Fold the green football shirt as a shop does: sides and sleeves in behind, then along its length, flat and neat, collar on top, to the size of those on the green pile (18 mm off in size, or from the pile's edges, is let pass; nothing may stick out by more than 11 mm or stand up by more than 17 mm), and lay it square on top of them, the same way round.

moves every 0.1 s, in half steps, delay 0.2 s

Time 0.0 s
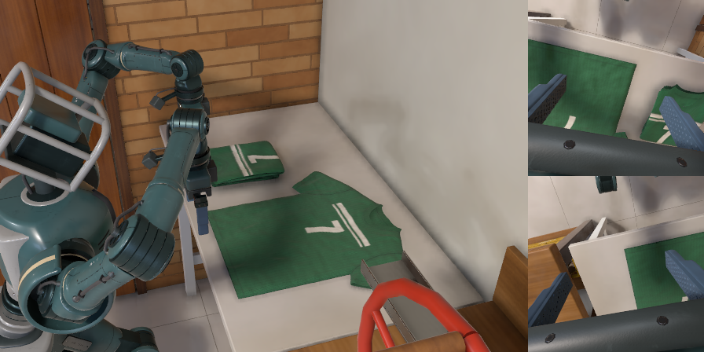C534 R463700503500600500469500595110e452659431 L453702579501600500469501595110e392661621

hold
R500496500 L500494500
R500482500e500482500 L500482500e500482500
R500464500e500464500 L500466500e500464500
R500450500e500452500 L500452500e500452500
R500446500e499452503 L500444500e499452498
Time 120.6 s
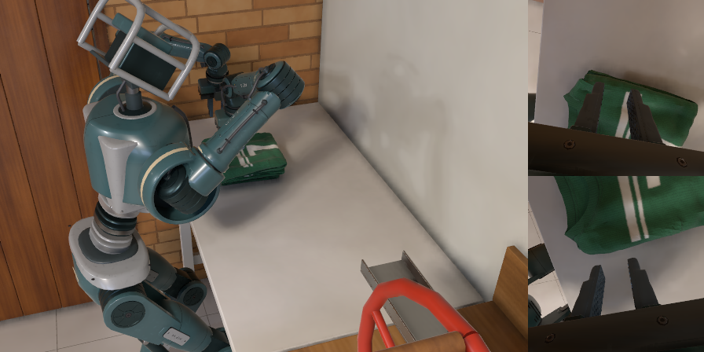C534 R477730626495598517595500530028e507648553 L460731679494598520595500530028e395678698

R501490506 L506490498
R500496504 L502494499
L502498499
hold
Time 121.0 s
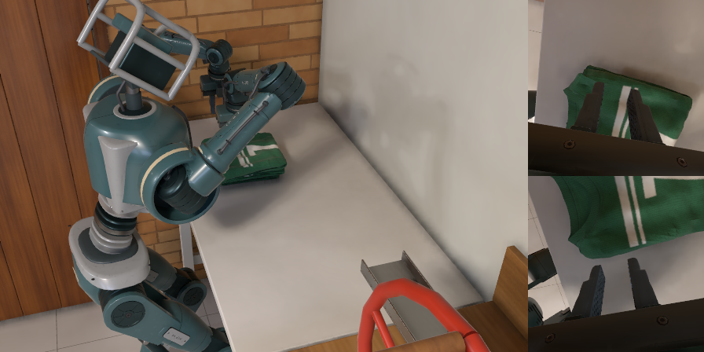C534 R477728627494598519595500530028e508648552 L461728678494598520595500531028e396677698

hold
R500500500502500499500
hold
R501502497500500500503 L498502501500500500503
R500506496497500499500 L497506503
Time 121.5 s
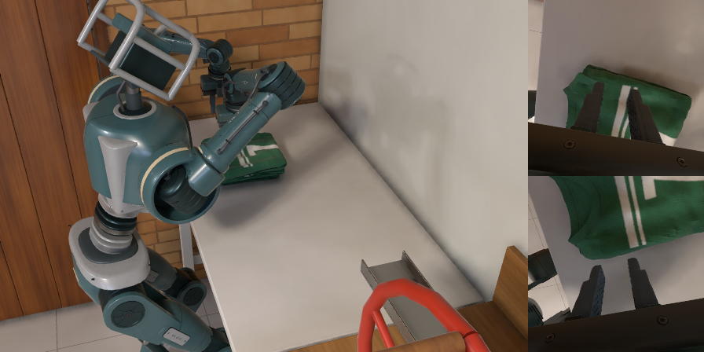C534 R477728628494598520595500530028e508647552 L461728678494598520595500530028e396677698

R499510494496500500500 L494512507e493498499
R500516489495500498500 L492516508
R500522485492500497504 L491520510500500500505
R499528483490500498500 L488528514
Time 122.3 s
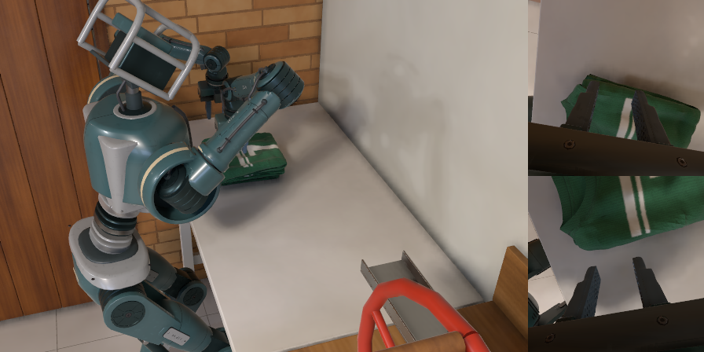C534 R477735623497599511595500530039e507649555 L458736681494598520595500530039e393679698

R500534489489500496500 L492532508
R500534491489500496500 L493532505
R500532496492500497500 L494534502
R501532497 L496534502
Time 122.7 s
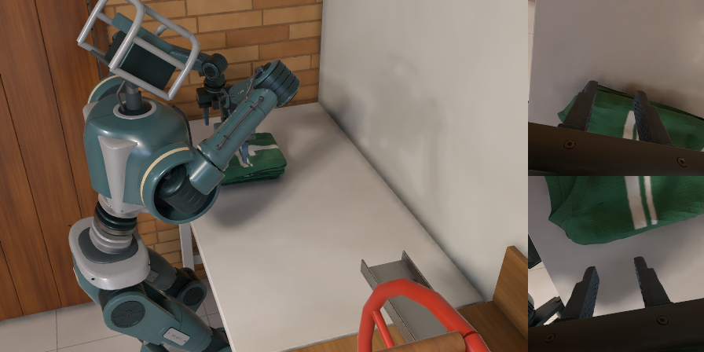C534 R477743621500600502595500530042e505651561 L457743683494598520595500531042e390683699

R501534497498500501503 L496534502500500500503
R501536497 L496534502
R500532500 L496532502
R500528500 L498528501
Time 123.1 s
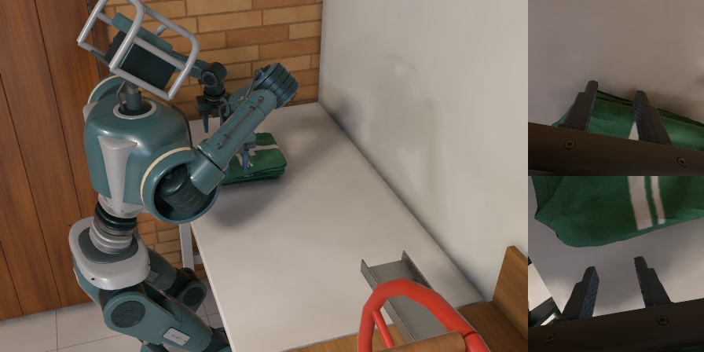C534 R477749620500600500595500530045e505653564 L456750683494598520595500530045e390685699

R500520500 L500522500
R500514500 L500516500
R500510500 L500510500
R500506500 L499504498
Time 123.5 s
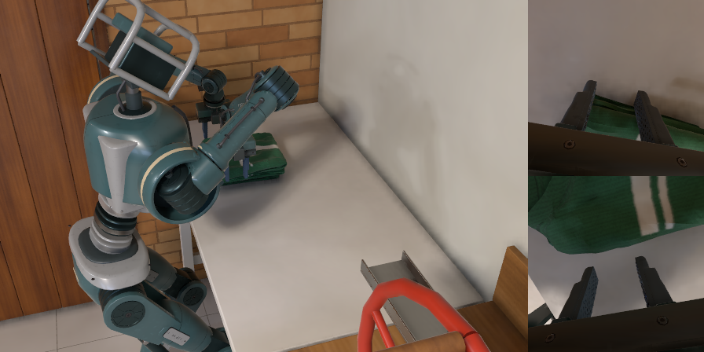C534 R477755620500600500595500530045e505656566 L456755684494598520595500530045e390687699

R499502503 L501502497
R498502505502500499500 L502502495497500499500
R498504505 L502504495
R498504505 L502506495
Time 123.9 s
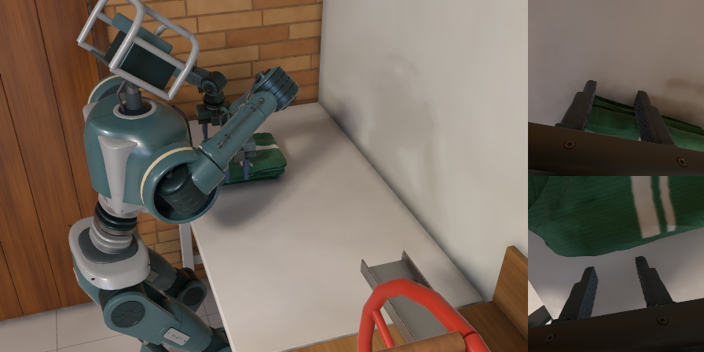C534 R477756620500600500595500530045e505657567 L456756683494598520595500530045e390687699

R497504508501500502500 L503506492
R497506508 L502506490497500499500
R498506510503500501500 L502506490
R498506510 L501506493497500499500
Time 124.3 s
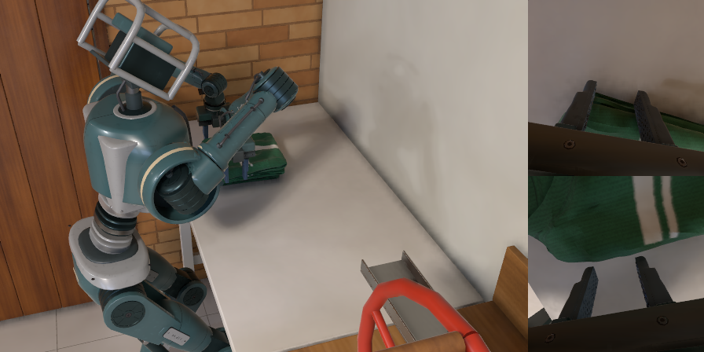C534 R476757622500600501595500530045e505657568 L456757682494598519595500531045e391687699

R498504510 L503506492497500499500
R499506507 L503504492496500500500e506494499
R497506508503500501500 L503504492496500500500
R497506508503500501497 L503504492495500498500
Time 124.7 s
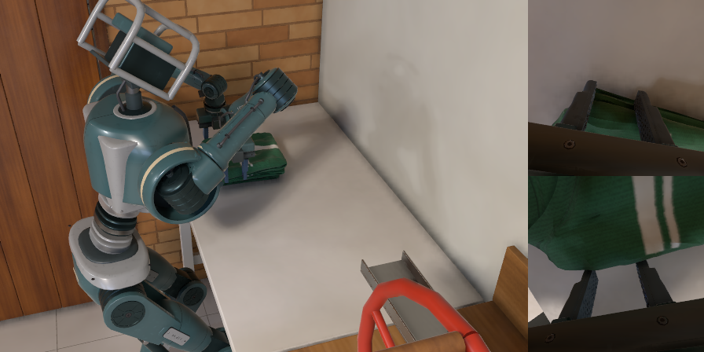C534 R476758624499600502595500530045e504659570 L457759680495599516595500531045e392687699

R497504508503500501496 L502504490
R497504508 L502502490495500498500
R497502508503500501503 L502502490
R498502510503500501500 L503502492496500500500
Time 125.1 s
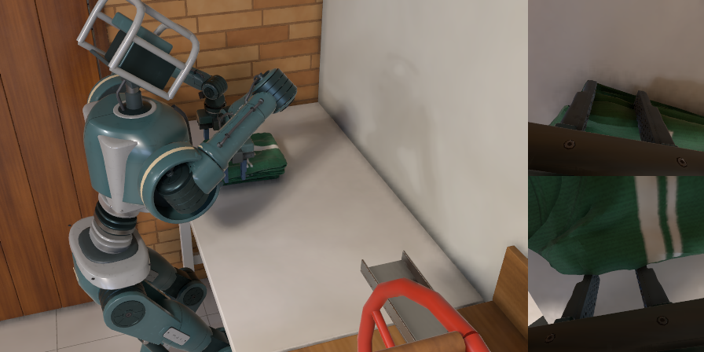C534 R475759625499600503595500530041e504660570 L457759678496599513595500531045e392687699

R498502510503500501500 L503502492496500500500
R496502511503500501500 L503502492
R496500511 L503502492497500497500
R498500510503500501500 L503500492
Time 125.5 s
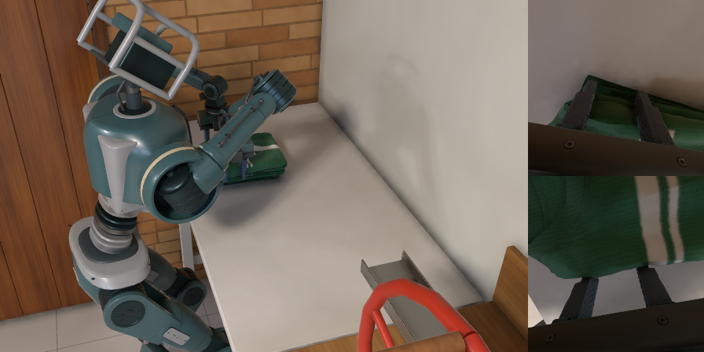C534 R475759627498600505595500530044e504660571 L458760677496599510595500531045e393687699

R499500507 L501500493497500499500
R500500504502500499500
R499500503
hold
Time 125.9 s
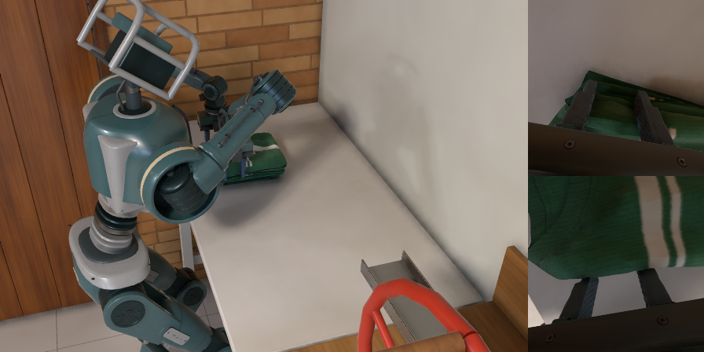C534 R474759629498600506595500530044e504661572 L458760675497600509595500531045e393688699

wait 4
R501500497 L499500503
R501500493 L499500507
R503500488 L497500512503500501500
R505500482497500499500 L495498518504500500500
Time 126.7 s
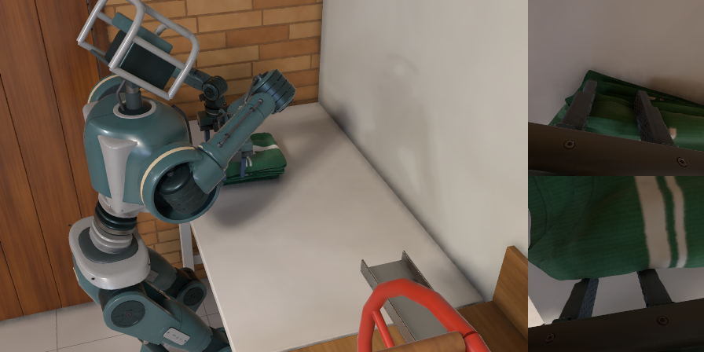C534 R474759629498600507595500530044e503661572 L458760675497600509595500531045e392688699

R506500480 L494498520505500502500
R508498479496500500500 L492498523505500502500
R507496482 L494498520508500503500
R505492482 L495494518508500503500
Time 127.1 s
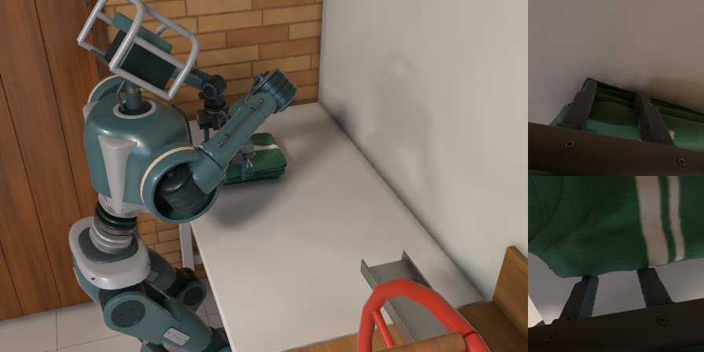C534 R475759626499600505595500530044e504659570 L457759678497599511595500531045e391688699

R503482488 L497484512507500501500
R502474490 L498474510507500501500
R501468493502500499500 L498468505507500501500
R503466497 L502464504505500502500
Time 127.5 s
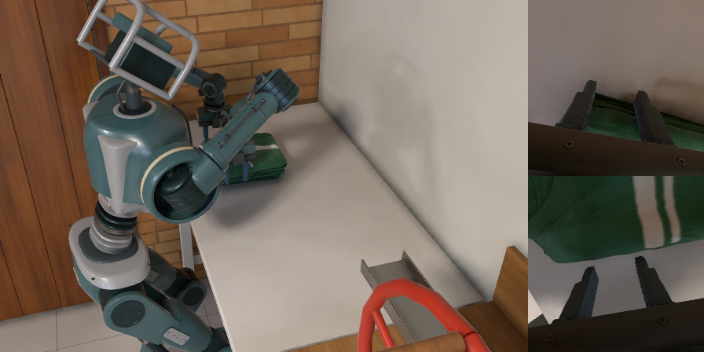C534 R476757622499600504595500530044e506658567 L456758682495599516595500531045e390688699

R502466499503500501500 L503464501
R500468500503500503500e500482480 L503468501
R501470502505500502500 L503470501
R499470503505500502500 L504470498e506486498
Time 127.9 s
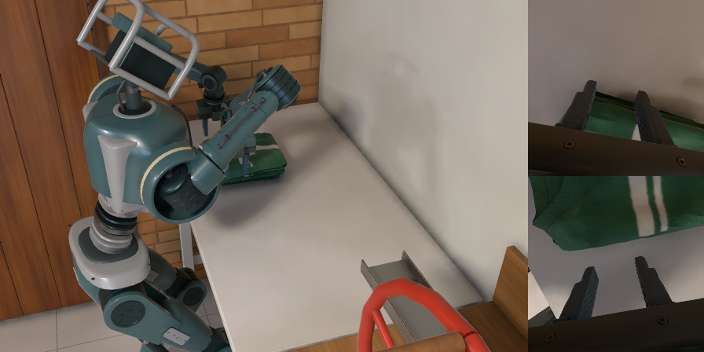C534 R477751621499600506595500530044e506654563 L456751683494598520595500531045e390686699

R502470504505500502500 L504470498e507484497
R502470504505500502500 L505470496e506484498
R500472504505500502500 L505470496
R501470506505500502500 L507470495
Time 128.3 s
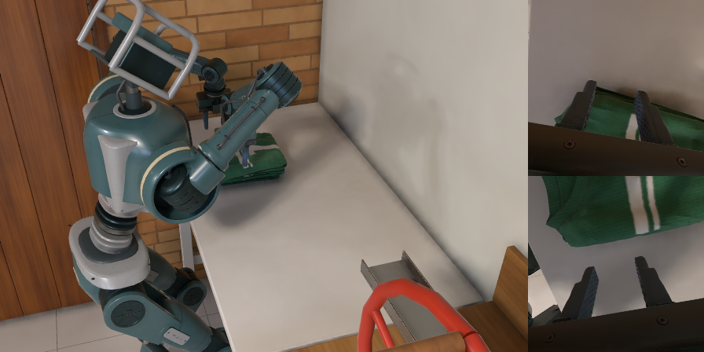C534 R477744622497600510595500530044e506650559 L457744683494598520595500531045e390683699

R501470508507500501500 L508470494
R502470510507500501500 L508470492
R501470513505500502500 L509470490
R501470513505500502500 L509472490
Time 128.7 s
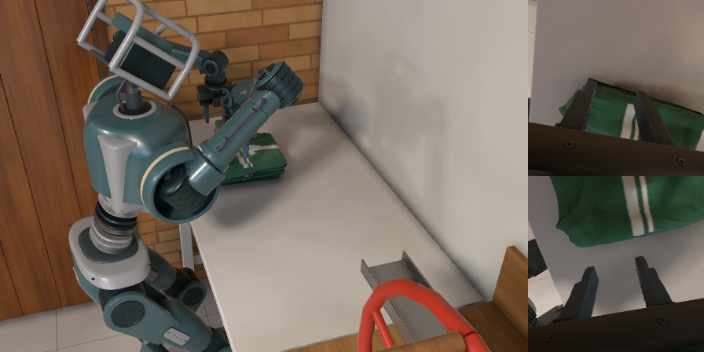C534 R477737623496599514595500530044e507648555 L458737681494598519595500531045e392680698

R501474513 L509474490
R500476511504500500500 L509476490
R500482511504500500500 L508482492
R501486508503500501500 L506484493
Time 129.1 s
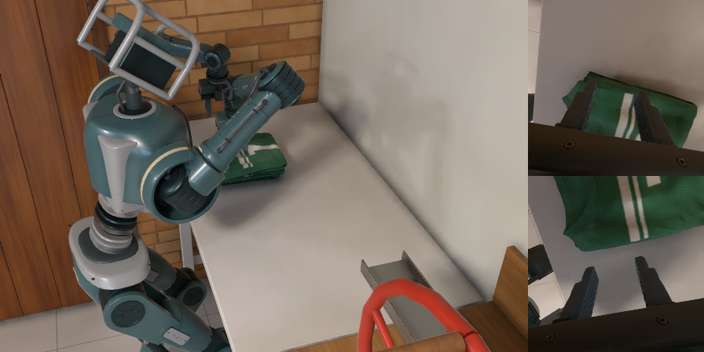C534 R477731626494598518595500530044e507647553 L460731679494598519595500531045e394678698

R501490508 L504488494
R498492505501500502500 L505492496
R499496503
hold
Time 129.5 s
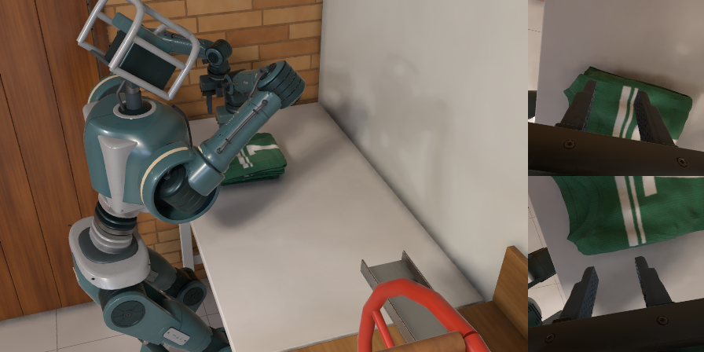C534 R477729627494598519595500530044e508647553 L461729678494598519595500531045e396677698

hold
hold
R502504499 L499504503
R503510497497500499504 L498510505500500500503
R505516491495500498500 L498516510
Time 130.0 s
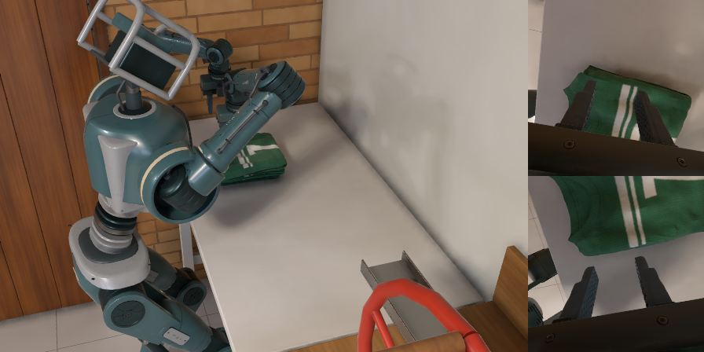C534 R477728628493598520595500530044e508647553 L461728678494598519595500531045e396677698

R507522491494500496507 L497522514501500502505
R508528488492500497500 L498528516
R510534487490500498504 L498532516500500500504
R508536488490500498500 L498534516
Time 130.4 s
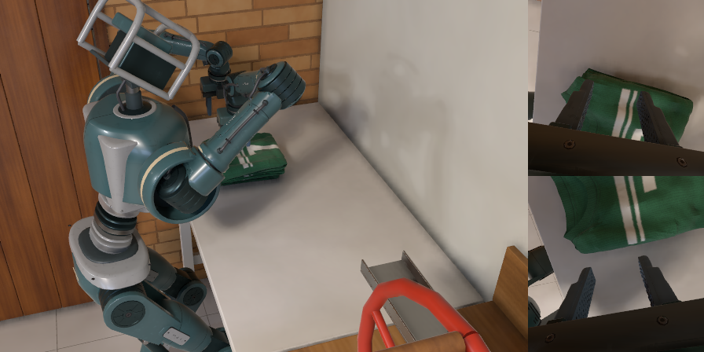C534 R478731626495598517595500530052e508648553 L461731680493598520595500531052e395678698

R509536490489500496503 L497534514500500500503
R508534492489500496500 L498534510
R507534495490500498500 L499534507e496506502
R503536497493500499500 L498534505499500498500e496504500
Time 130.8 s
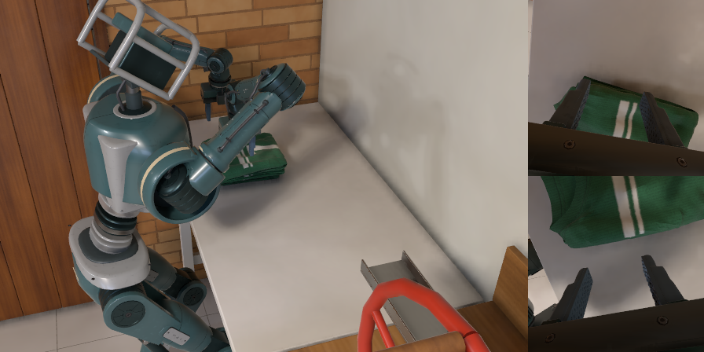C534 R480738624497599510595500530059e508650557 L460738683493598519595501531059e394681699

R503536497495500498500 L500534504
R501536497e493510518 L501536502497500499500
R502536499497500499500 L501536502497500499500
R502532499497500499500 L501532502497500499500
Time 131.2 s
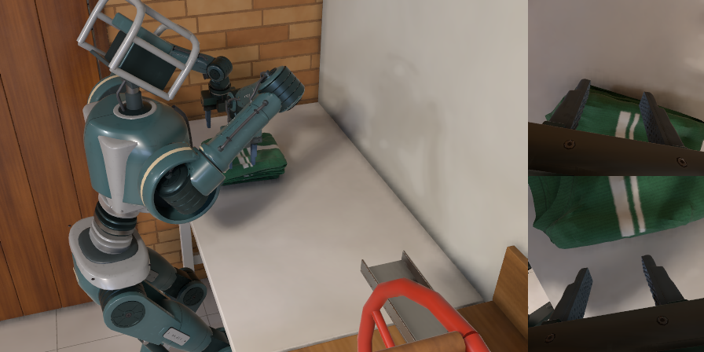C534 R481746623498600504595500530059e508654561 L460745684494598519595500531059e393683699

R502530499497500499500 L500528500497500499500
R502522499 L500520500
R500514500 L500514500
R499506503 L500508500497500499500
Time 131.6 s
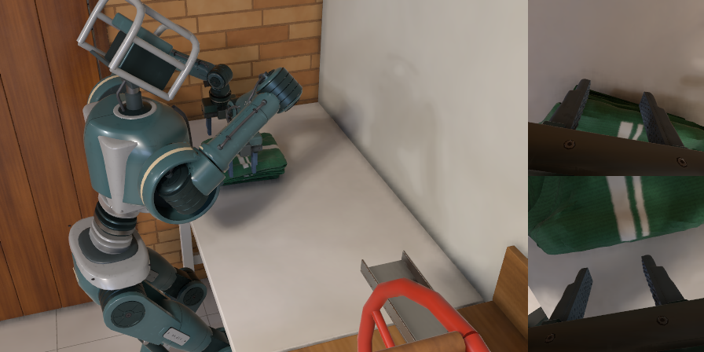C534 R481753623499600502595500530059e507656564 L460752684494598517595500531059e394685699

R499504503 L501504497
R500502504
R498502505 L502500495
R497504508 L503502492
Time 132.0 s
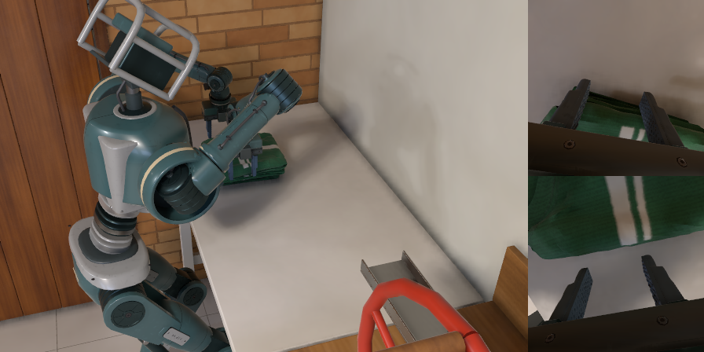C534 R481755623499600502595500530059e507657565 L460754684495599516595500531059e393686699

R496504511 L502504490
R498506510 L502506490497500499500
R497506508 L502506490
R497506508503500501500 L503506492497500499500
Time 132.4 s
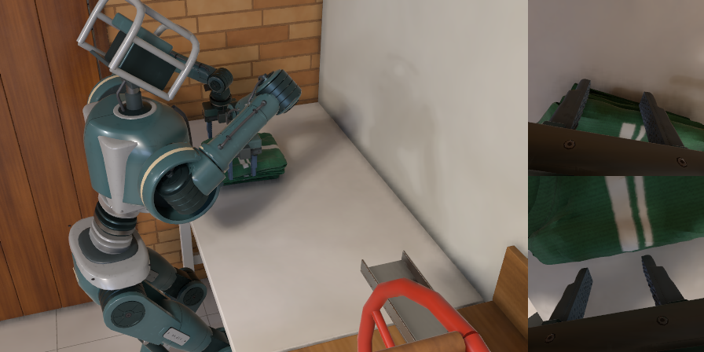C534 R481755625499600502595500530059e506658567 L461755683495599516595500531059e394686699

R498506510 L503506492497500499500
R499506507 L503508492496500500500
R499506507 L502508490
R498506505502500499500 L502508490497500499500
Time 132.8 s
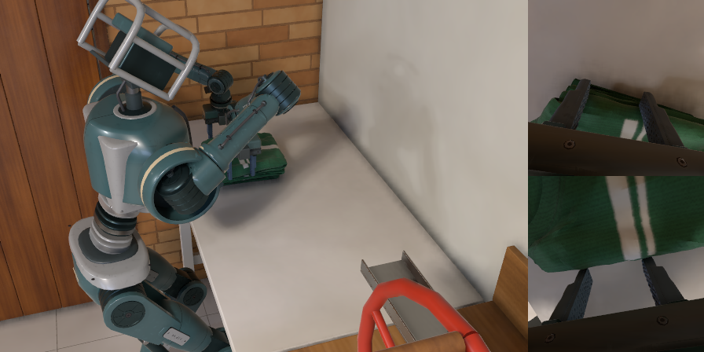C534 R480757626499600503595500530059e506660568 L461756681496599514595500531059e395686699

R498504505503500501500 L502506490497500499500
R497504508 L503506492497500499500
R497504508 L503506492497500499500
R497502508502500499500 L503506492497500499500
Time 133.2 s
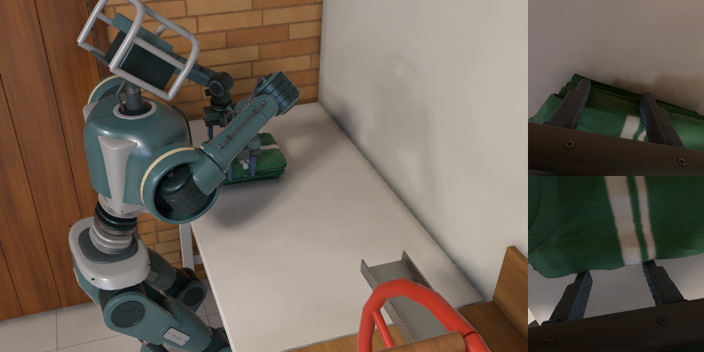C534 R480758628499600504595500530059e506661569 L462757679496599512595500531059e396687699

R499500507 L502504490497500499500
R499500507503500501500 L502502490497500499500
R498502505 L502500490
R498500505 L503500492497500499500
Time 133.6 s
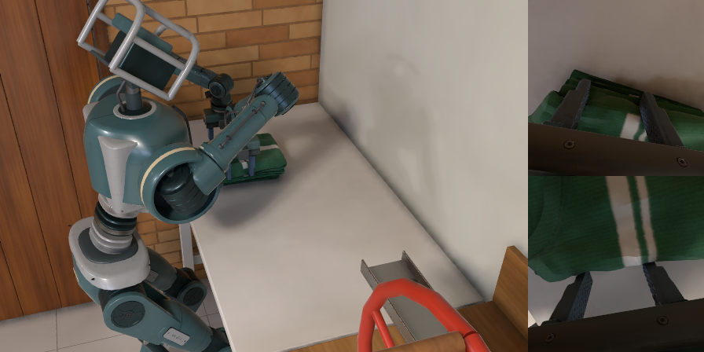C534 R479758629499600505595500530059e505661570 L463759677497599510595500531059e397687700

R499500503502500499500 L504500494
R499500503 L503500497
L501500497
hold
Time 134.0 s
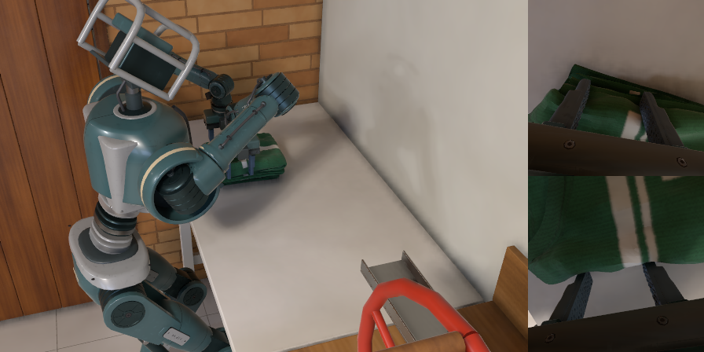C534 R479758630498600506595500530059e505662570 L463759676497600509595500531059e397687700

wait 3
R501500497 L499500503
R503500492 L497500508
R505500487498500501500 L497500512503500501500
R504500485 L495500518505500502500
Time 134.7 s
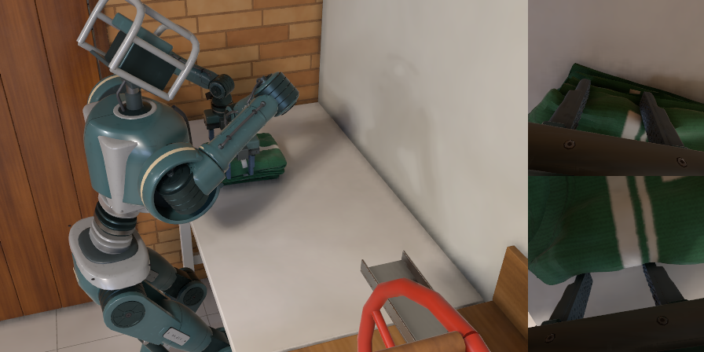C534 R479758630498600506595500530059e505661570 L463759676497600509595500531059e397687700

R505500481497500499500 L494500520505500502500
R506498480497500499500 L492498523505500502500
R507494482497500499500 L494496520507500501500
R506492484 L495494519510500502500
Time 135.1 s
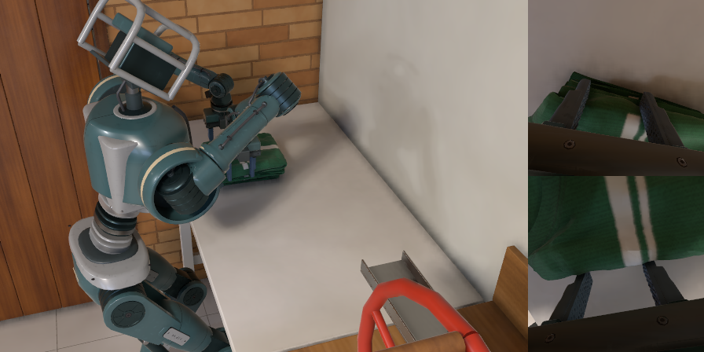C534 R480758627498600505595500530059e506660568 L462759679496599511595500531059e396687700

R503480488 L496482515508500503500e497486499
R503470492500500500503 L498472512507500501503
R502464495503500501500 L499464507505500502500
R501466497503500501503 L500464504505500502503
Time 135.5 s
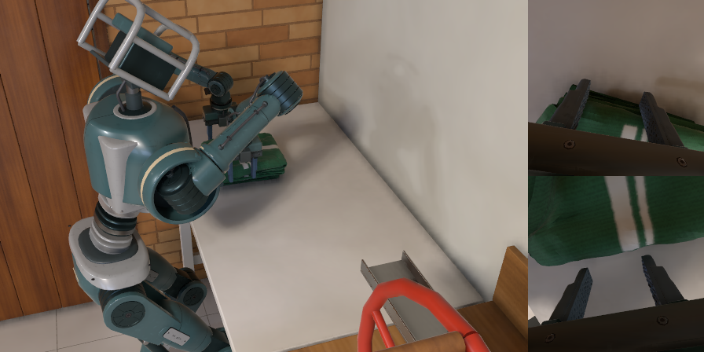C534 R481755624499600504595500530059e507658564 L461756683494598517595500531060e395685699

R500468500503500501500 L501466502
R498468501505500502504 L502468499500500500504
R500468500505500502500e500478480 L502468499
R500470500505500502504 L501468497497500499504
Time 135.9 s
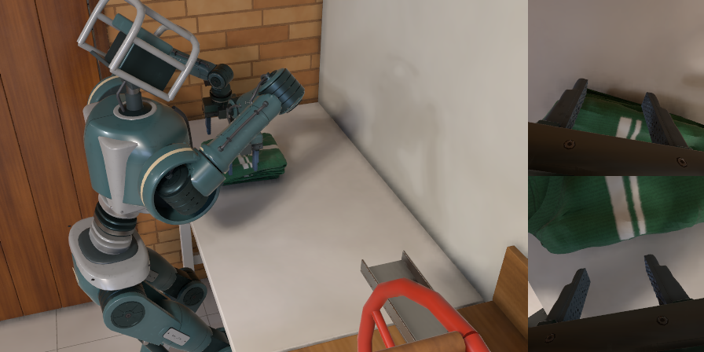C534 R481748623498600506595500530068e508654560 L461749684494598520595500531069e394683699

R501470502505500502500 L503468497
R499470503505500502504 L503470497498500501504
R499468503505500502500 L505468496
R499470503505500502504 L504468494500500500504
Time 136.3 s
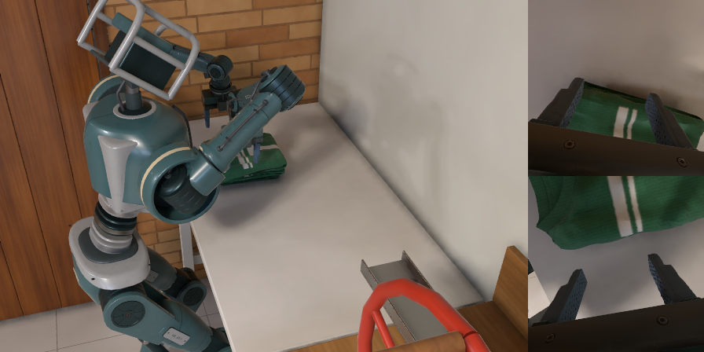C534 R481743623497599510595500530073e508651557 L461743684494598518595500531073e394682699

R499470503505500502500 L505468491
R499470503504500500503 L504470489497500499504
R498468505504500500500 L506468489
R498470505505500502503 L505470487
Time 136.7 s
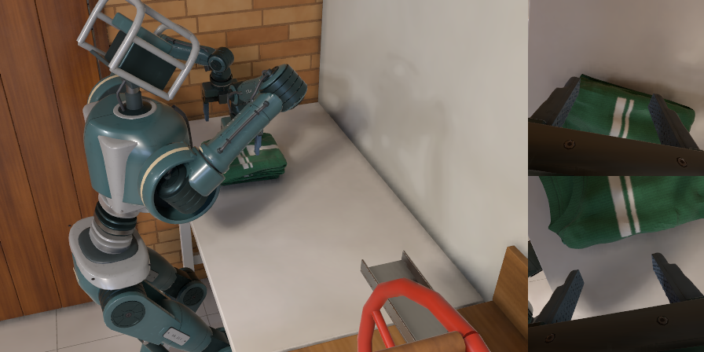C534 R481736624495599514595500530081e509649554 L462736682494598518595500531081e395680698

R499472507505500502500 L505472487
R499476507505500502500 L505476487500500500504
R499480507 L504480489
R498484505503500501503 L502484490
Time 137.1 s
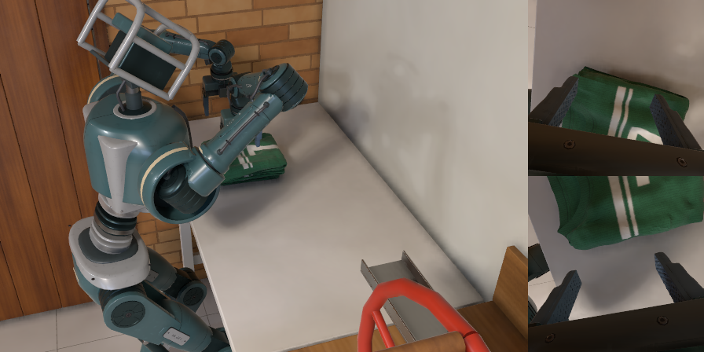C534 R481729625494598518595500530087e509647550 L463729679495598517595500530089e397677698

R499488503 L503488492
R499492503 L504492494
hold
L500498500
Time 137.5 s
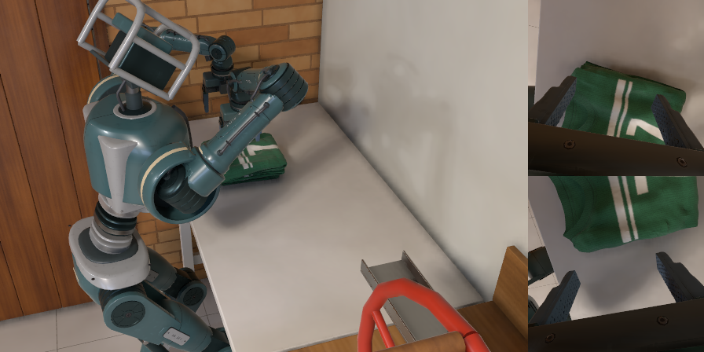C534 R480726626494598520595500530090e509647549 L464726678495598517595500531089e398676698

R500500500
hold
hold
R501496493 L502498499498500501500
R503490486499500498505 L501496497498500501503
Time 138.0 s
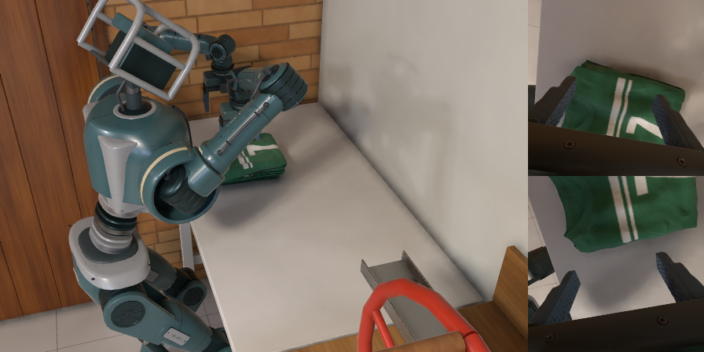C534 R480726626494598520595500530090e509647549 L464726677495598517595500530089e398676698

R506482473497500499500 L503492497
R508478464496500500509 L505488496499500498505
R512472451493500499500 L507484495497500499500
R512468442492500497506 L506482493497500499500e503486497
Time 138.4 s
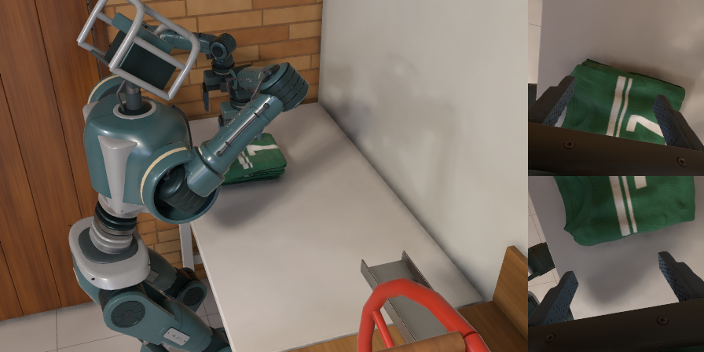C534 R481723622494598519595500530099e509646547 L464724677495599516595500530094e398675697

R513468435492500497500 L508480492497500499500
R514470431492500497504e498484440 L508480492497500499504
R513476429490500498500e497488438 L508478492496500500500
R513482429491500500500e499492437 L508478492495500498500
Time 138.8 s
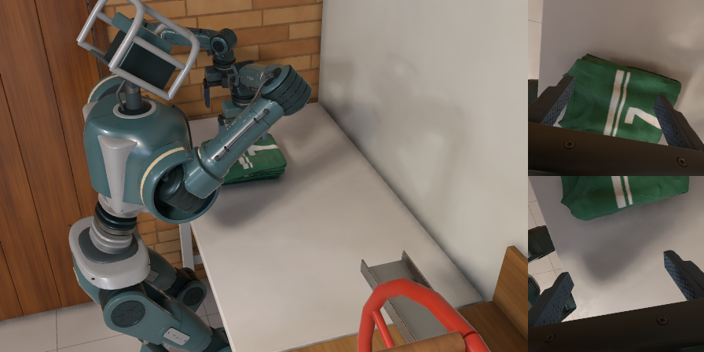C534 R484716608496599513595500530110e510642533 L466720675496599514595500530098e400673697

R512486427493500499500 L509478492
R514488426495500498500 L509480492497500499504
R513490425495500498500 L507480491497500499500
R513490425495500498500 L508478492497500499500
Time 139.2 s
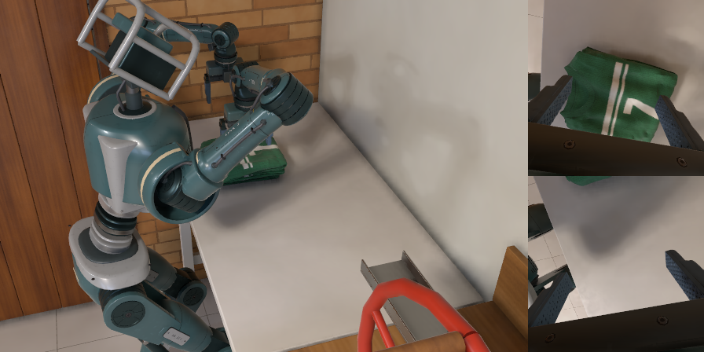C534 R486713595497600509595500531110e510641523 L468716674496599511595500530102e400671696

R513490425495500498500 L508478492497500499500
R513492425496500500500 L508478492496500500504
R512494423494500501500e491520423 L508478492496500500500
R512494423493500499500 L508478492497500499500
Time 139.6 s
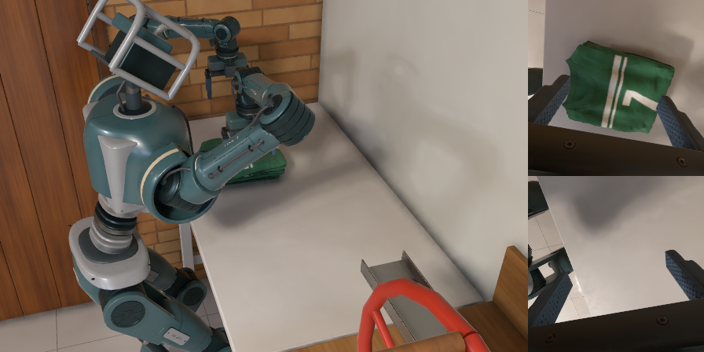C534 R489711579499600506595499531110e510643507 L469712672497600509595500530106e402670696

R511494425495500498500 L508480492497500499500
R511496430495500498500 L508482492497500499504
R511498439 L508484492497500499500
R506498449 L505486496497500499500
